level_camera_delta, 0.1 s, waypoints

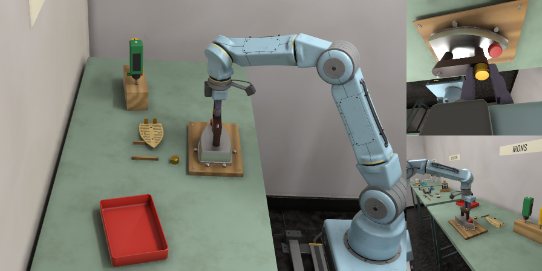R 106 1026 1643, 1 100 1, -9 -1 100, 24. Base. Camera 1165, 3 56 83, 100 -6 0

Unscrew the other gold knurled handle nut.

R503500499499470500476 B500500500
